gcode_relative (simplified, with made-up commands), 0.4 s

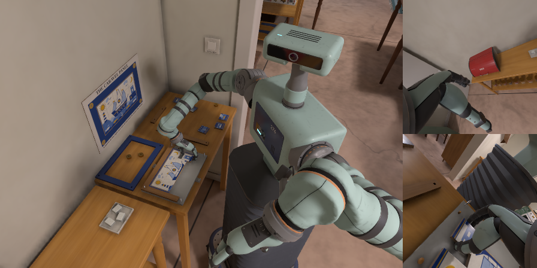R 272 -317 24, 0 0 -100, -76 64 0, 45, tips 14 9 105, 18 66 105, 3 66 105. L 377 414 575, 0 0 -100, -100 0 0, 81, tips 13 10 103, 18 -89 104, 3 -90 105. Base. Camera 511 601 1092, -23 -68 -70, -95 31 0

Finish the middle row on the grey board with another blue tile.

T1 G91 G1 X0.0 Y0.3 Z0.1 A0.0 B0.0 C0.0 S56.4
T1 M100 (thumb) 0.2 -23.5 2.1
T1 M100 (index) 0.3 18.8 2.0
T1 M100 (middle) 0.1 11.7 1.2
